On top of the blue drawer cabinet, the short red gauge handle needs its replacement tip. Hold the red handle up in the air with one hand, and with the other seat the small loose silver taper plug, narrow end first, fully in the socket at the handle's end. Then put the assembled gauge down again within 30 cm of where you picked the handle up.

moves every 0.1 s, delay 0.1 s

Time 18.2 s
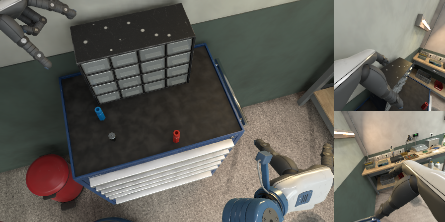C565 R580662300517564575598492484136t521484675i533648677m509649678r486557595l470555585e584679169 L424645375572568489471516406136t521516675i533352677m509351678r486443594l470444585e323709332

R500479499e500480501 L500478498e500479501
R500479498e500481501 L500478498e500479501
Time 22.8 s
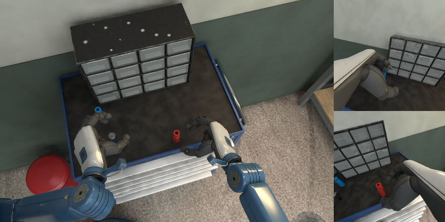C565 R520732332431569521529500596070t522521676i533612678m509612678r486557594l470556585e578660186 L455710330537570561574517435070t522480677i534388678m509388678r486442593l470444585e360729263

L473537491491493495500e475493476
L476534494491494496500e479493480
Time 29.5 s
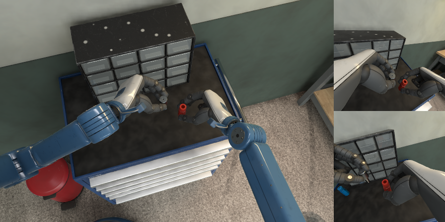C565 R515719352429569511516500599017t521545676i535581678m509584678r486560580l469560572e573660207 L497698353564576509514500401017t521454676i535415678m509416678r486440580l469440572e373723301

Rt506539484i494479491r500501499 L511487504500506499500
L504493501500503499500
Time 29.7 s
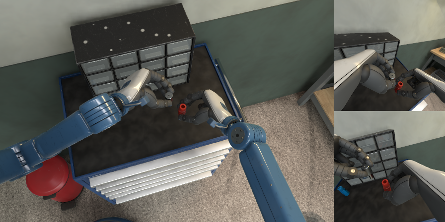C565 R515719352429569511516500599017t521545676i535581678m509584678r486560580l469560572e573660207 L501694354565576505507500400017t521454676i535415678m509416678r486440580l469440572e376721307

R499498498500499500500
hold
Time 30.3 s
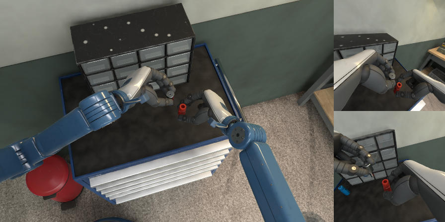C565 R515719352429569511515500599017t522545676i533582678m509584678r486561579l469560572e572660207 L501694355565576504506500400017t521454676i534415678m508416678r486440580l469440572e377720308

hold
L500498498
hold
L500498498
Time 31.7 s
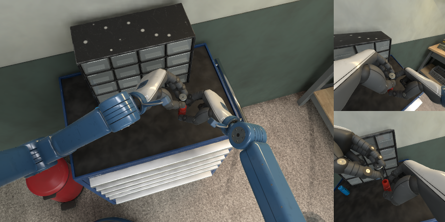C565 R515719352429569511515500599017t522545676i533582678m509584678r486561579l469560572e572660207 L512695353561579503506499400017t521454676i534415678m508416678r486440580l469440572e389720309

L500505498
L499504498
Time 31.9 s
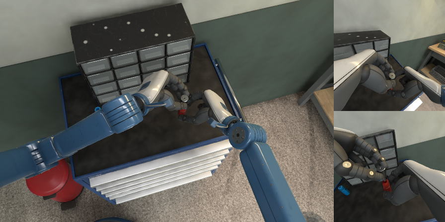C565 R515719352429569511515500599017t522545676i533582678m509584678r486561579l469560572e573660207 L513697352561579503506499400017t521454676i534415678m508416678r486440580l469440572e390721309

L500503499
Le499498504
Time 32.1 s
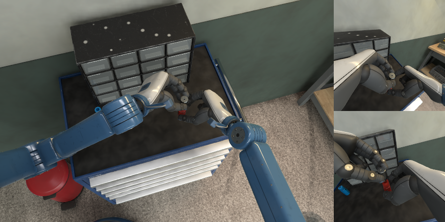C565 R515719352429569511515500599017t522545676i533582678m509584678r486561579l469560572e573660207 L513698352561579503506499400017t521454676i534415678m508416678r486440580l469440572e389721308

L499500500
L498499500
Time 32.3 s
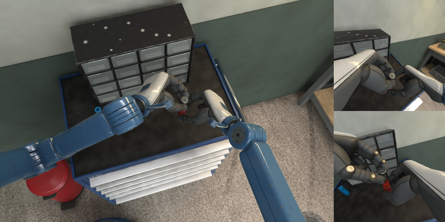C565 R515719352429569511515500599017t522545676i533582678m509584678r486561579l469560572e572660207 L513699352561579503506499400017t521454676i534415678m508416678r486440580l469440572e388721308

L498499498
L498499496
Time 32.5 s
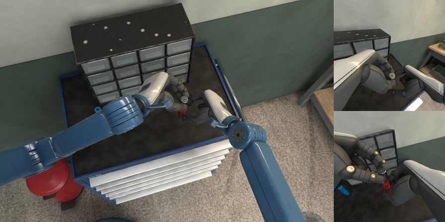C565 R515719352429569511515500599017t522545676i533582679m509584678r486561579l469560572e572660207 L513699353561579503506499400017t521454676i534415678m508416678r486440580l469440572e388720309

R500498498 L500499496
L502499498
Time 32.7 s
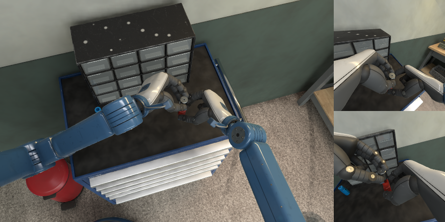C565 R515719352429569511515500599017t522545676i533582679m509584678r486561579l469560572e572660207 L512699352561579503506499400017t521454676i534415678m508416678r486440580l469440572e387721308

L502499500
L500499501
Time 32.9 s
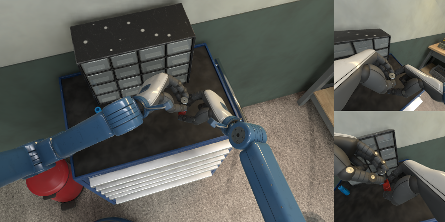C565 R515719352429569511515500599017t522545676i533582679m509584678r486561579l469560572e572660207 L513699352561579503506499400017t521454676i534415678m508416678r486440580l469440572e388721308

L499500500
L498500499
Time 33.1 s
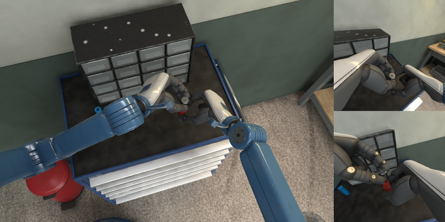C565 R515719352429569511515500599017t522545676i533582679m509584678r486561579l469560572e572660207 L513700352561579503506499400017t521454676i534415678m508416677r486440580l469440572e388721308

L498500498
hold
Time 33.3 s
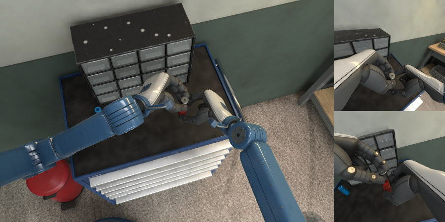C565 R515719352429569510515501599017t522545676i533582679m509584678r486561579l469560572e572660207 L513700352561579503506499400017t521454676i534415678m508416677r486440580l469440572e388721308

hold
hold
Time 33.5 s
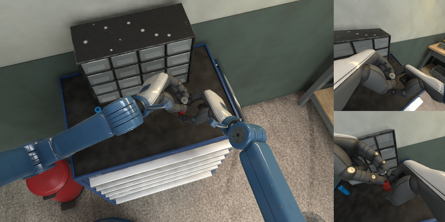C565 R515719352429569511515500599017t522545676i533582679m509584678r486561579l469560572e572660207 L513700352561579503506499400017t521454676i534415678m508416677r486440580l469440572e387721308

L499502499
Rt504539484 L499505499
L499506499
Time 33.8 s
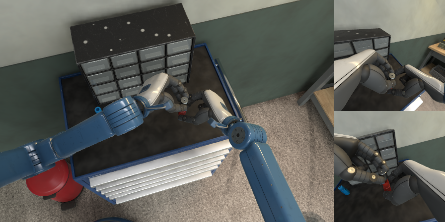C565 R515719352429569511515500599017t522545676i533582679m509584678r486561579l469560572e572660207 L513700352561579503506499400017t522454676i534415678m508416677r486440580l469440572e387721308

L499506499
L499505499
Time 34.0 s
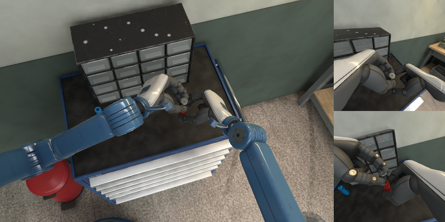C565 R515719352429569511515500599017t521545676i533582679m509584678r486561579l469560572e572660207 L513702352561579503506499400017t522454676i534415678m508416677r486440580l469440572e386721307

L499505498
L499504498
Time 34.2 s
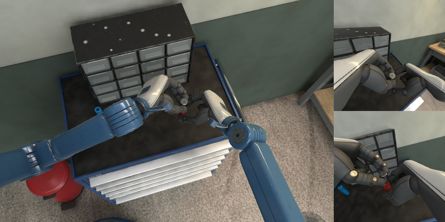C565 R515720352429570510515501599017t521545676i533582679m509584678r486561579l469560572e572660207 L513703352561579503505499400017t523454676i534415678m508417677r486440580l469440572e386721306

L500504499
L500502499
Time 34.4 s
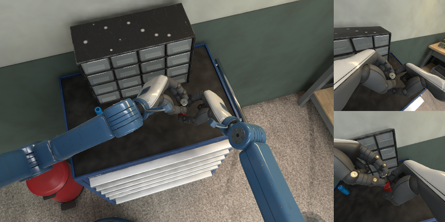C565 R515720352429570510515501599017t521545676i533582679m509584678r486561579l469560572e572660207 L513703352561579503506499400017t523454677i534415678m508417677r486440580l469440572e385722306

L500500498
L500497498
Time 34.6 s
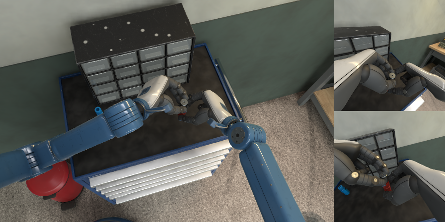C565 R515720352429570510515501599017t521545676i533582679m509584678r486561579l469560572e572660207 L513704352561579503506499400017t523454677i534415678m508417677r486440580l469440572e385722306

L500495498
hold
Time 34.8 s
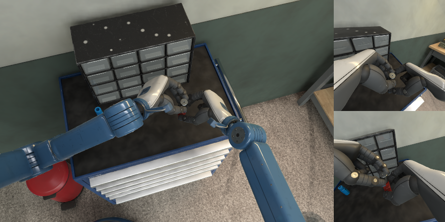C565 R515719352429569511515500599017t521545676i533582678m509584678r486561579l469560572e572660207 L513703352561579503506499400017t523454676i534415678m508417677r486440580l469440572e386722306

L500497499
hold
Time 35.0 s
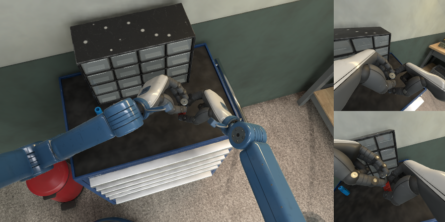C565 R515719352429569511515500599017t521545676i533582678m509584678r486561579l469560572e573660207 L513703352561579503506499400017t522454676i534415678m508416677r486440580l469440572e386722306

hold
hold
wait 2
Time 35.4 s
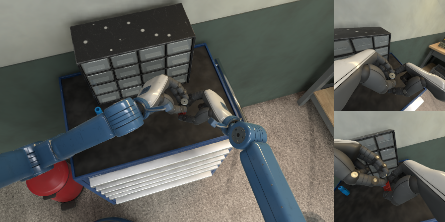C565 R515719352429569511515500599017t521545676i533582678m509584678r486561579l469560572e573660207 L513703352561579503506499400017t522454676i534415678m508417677r486440580l469440572e386722306

R500500498
hold
hold
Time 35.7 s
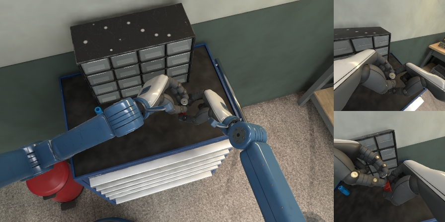C565 R515719352429569511515500599017t521545676i533582678m509584678r486561579l469560572e572660207 L513703352561579503506499400017t522454676i534415678m508417677r486440580l469440572e386722306

hold
L499500499
L499503499
